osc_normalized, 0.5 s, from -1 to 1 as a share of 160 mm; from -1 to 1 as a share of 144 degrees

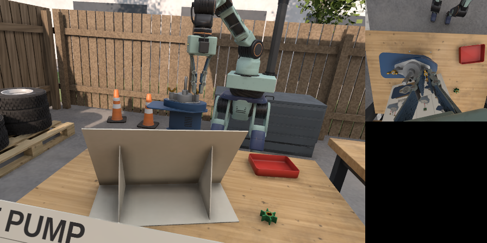R 633 -150 317, 0 0 -100, -42 91 0, 12. Base. Camera 1473 43 479, -91 -26 -33, -30 95 7

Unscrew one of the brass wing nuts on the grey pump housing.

[0.004, -0.004, 0.001, -0.002, -0.001, 0.420, 1.00, 0.000, 0.000, 0.000]
